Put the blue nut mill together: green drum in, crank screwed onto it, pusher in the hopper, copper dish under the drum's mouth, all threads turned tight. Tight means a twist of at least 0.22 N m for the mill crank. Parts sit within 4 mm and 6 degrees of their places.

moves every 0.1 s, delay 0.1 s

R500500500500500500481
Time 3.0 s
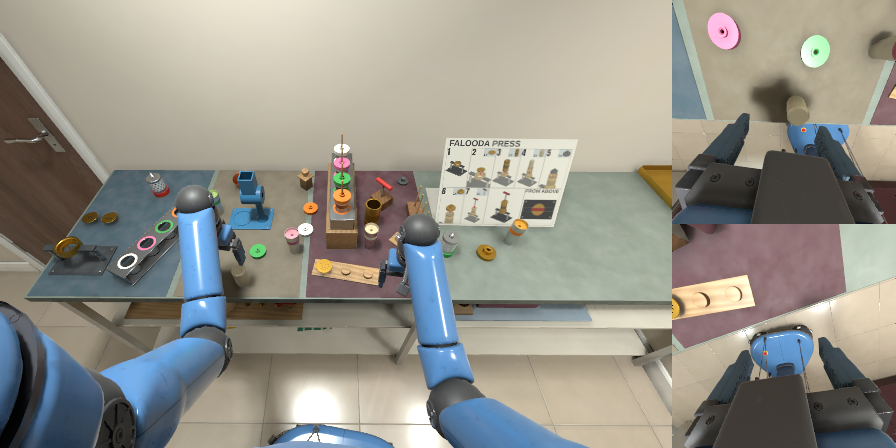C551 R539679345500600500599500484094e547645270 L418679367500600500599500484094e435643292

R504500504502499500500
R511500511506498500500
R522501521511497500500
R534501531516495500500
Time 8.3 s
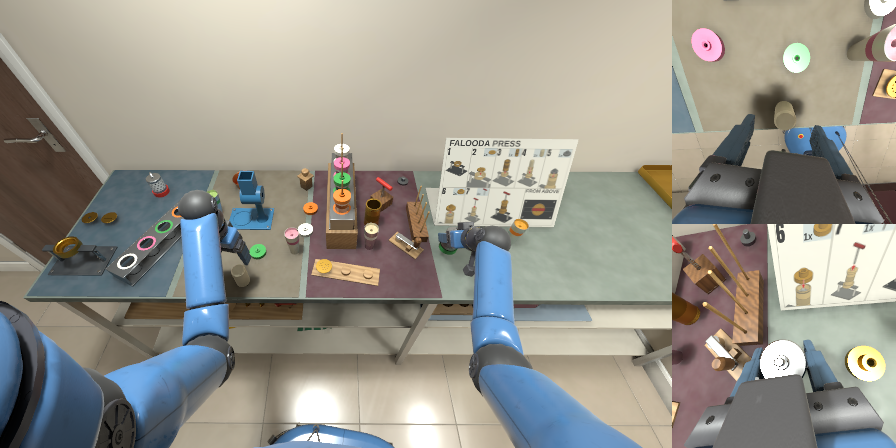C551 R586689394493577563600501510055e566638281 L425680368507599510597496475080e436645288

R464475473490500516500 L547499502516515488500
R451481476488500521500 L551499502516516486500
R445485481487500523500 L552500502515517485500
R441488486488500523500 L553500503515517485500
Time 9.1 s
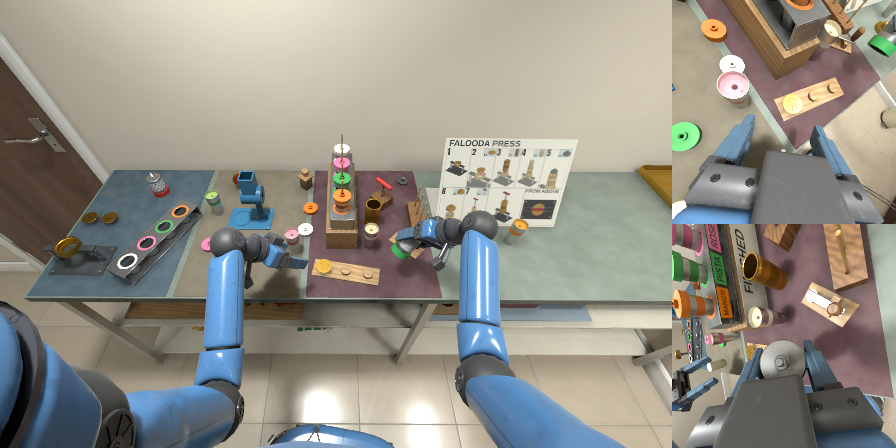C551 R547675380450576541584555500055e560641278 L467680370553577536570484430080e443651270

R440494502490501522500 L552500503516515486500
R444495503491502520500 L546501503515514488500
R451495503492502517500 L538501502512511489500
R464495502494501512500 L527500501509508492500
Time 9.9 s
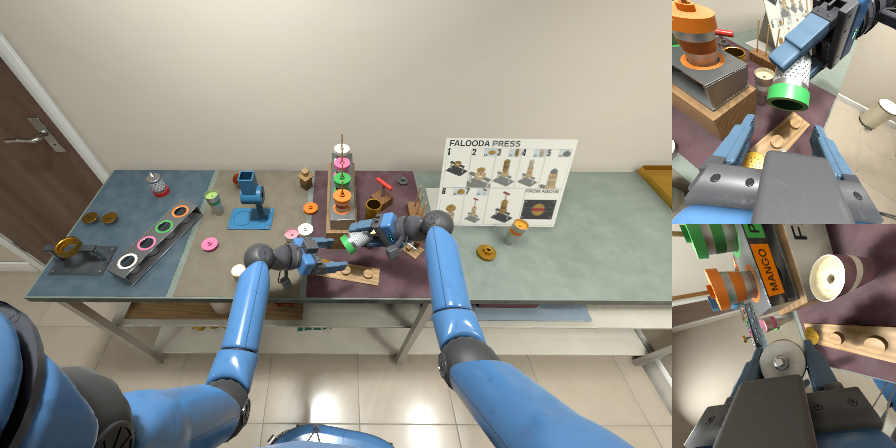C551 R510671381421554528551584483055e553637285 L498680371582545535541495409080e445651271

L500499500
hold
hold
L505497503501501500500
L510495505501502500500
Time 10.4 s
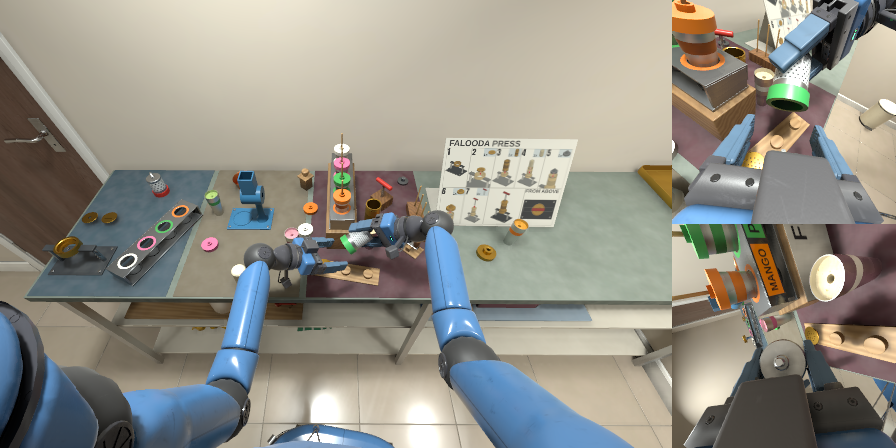C551 R510671381421554528551584483055e553637285 L498680371582545535541495409080e445651271

L512494506
L511495505
L509495504
L507496503500500500460
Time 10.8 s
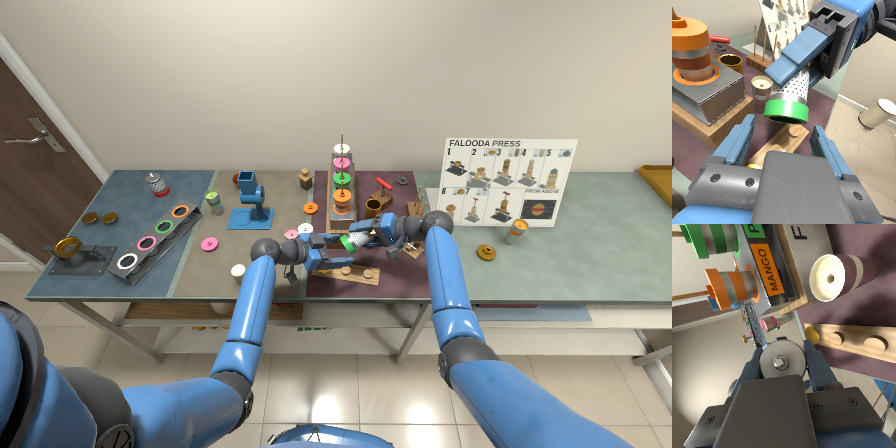C551 R510671381421554528551584483055e553637285 L502678374583544534540496408080e446650274

R499499499 L504497502500500500460
L502498501500500500460
hold
L500500499500500500460
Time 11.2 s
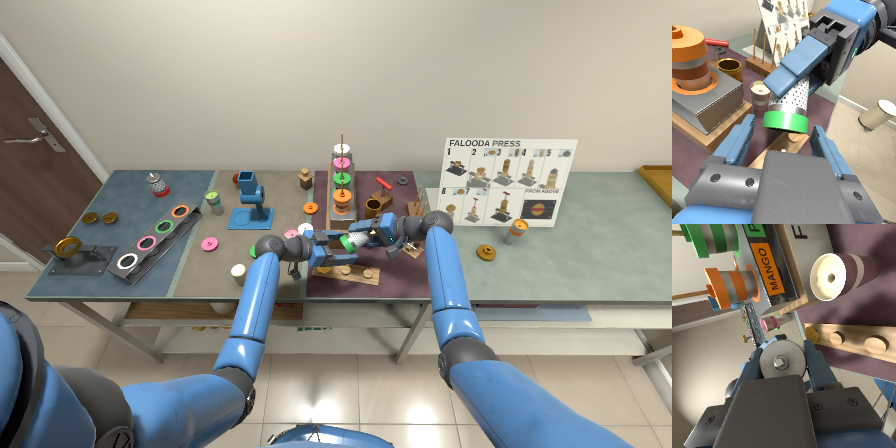C551 R510671381421554528551584483055e553637285 L505676375583545534540496408075e447650276

L500500499500500500460
L500500499500501500490
L500499499500501500490
L500499499500500500490
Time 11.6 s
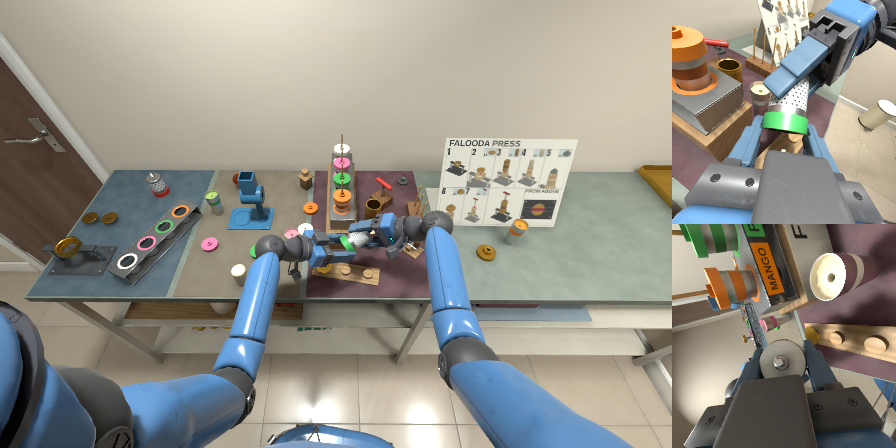C551 R510672381421554528551584483055e553638285 L505676375583545534540496408057e447650276

hold
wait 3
R500500500500500500521
hold
hold
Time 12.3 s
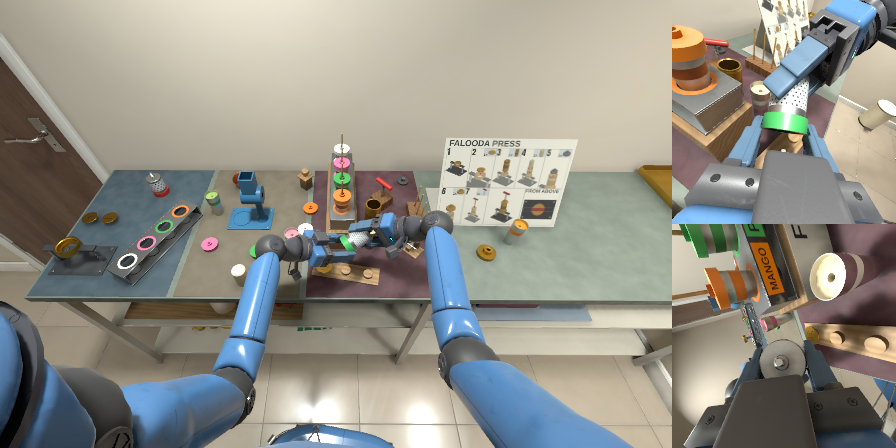C551 R510672381420554528551584483055e553637285 L505676375583545534540495408057e447650276

hold
L500499500
hold
R505497502
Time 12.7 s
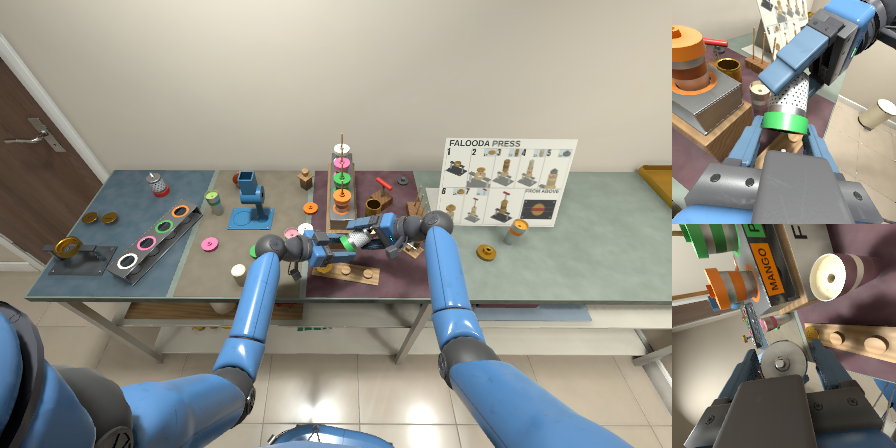C551 R510671381420554528551584483076e553637285 L505677375583545533539495408057e447650276

R513493506 L499500499
R522490510501501498467 L498500499
R529489512502502496500 L497501499
R531493512504503492500 L497501498
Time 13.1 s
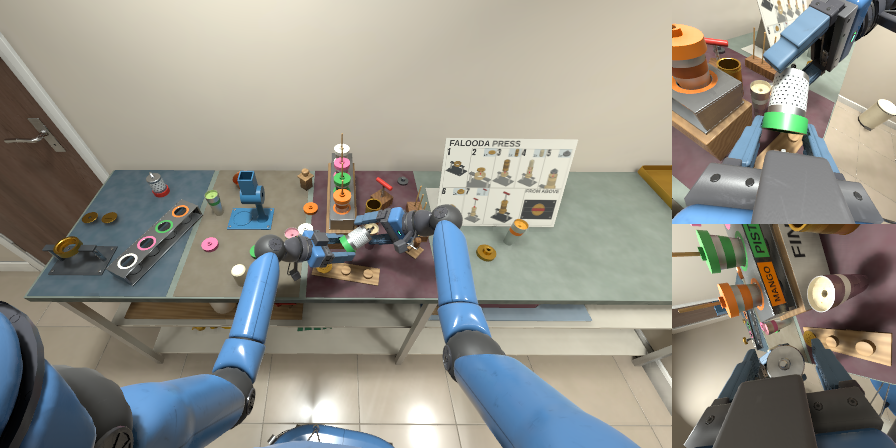C551 R517668385422555530552584483076e555636287 L505677375583545533539496408057e447650276

R530501509508506485500 L496501498
R528507506510509479500 L495501498
R528510504511509477500 L495502497
R528511502512509476500 L495502496
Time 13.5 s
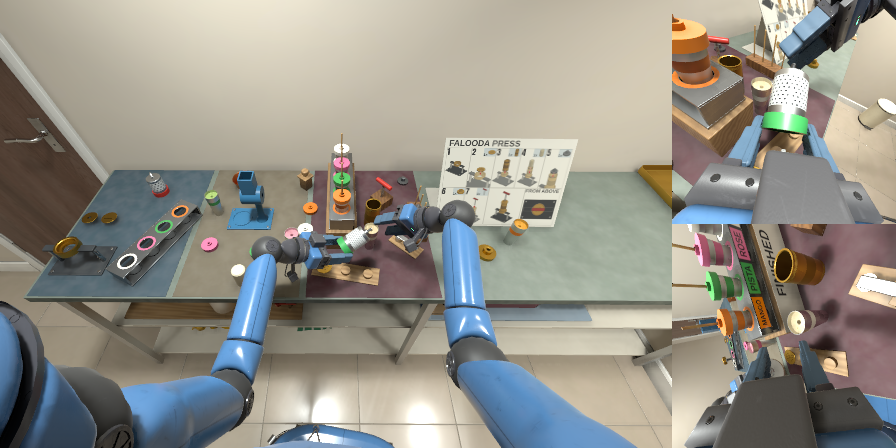C551 R531669388441568544570570486043e556637284 L503678374583545533539496408057e446650275

R528513501512509476500 L494502497
R529514500512509476500 L494502498
R529514500512509476500 L495502498
R528513499512509476500 L496502497
